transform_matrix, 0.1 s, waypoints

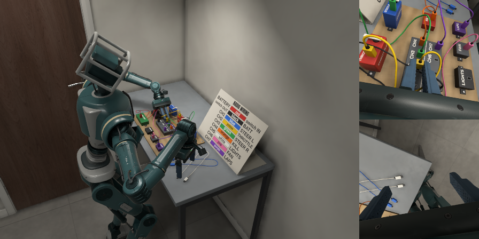R 259 -417 205, -1 1 -100, -81 -58 0, 110. L 410 151 70, 0 -79 -62, -100 0 1, 13. Base. Camera -169 -1259 1109, 35 74 -57, 90 -43 -1
right matrix: 0.584 -0.812 -0.006 0.259 -0.812 -0.584 0.006 -0.417 -0.008 0.001 -1.000 0.205; gripper: 0.110
left matrix: 0.011 -1.000 -0.004 0.410 -0.615 -0.003 -0.788 0.151 0.788 0.012 -0.615 0.070; gripper: 0.013
base: 0.000 0.000 0.000

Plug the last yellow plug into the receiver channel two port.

right matrix: 0.591 -0.807 -0.006 0.259 -0.807 -0.591 0.006 -0.416 -0.008 0.001 -1.000 0.205
left matrix: 0.004 -1.000 -0.009 0.408 -0.621 0.005 -0.784 0.152 0.784 0.009 -0.621 0.064; gripper: 0.000
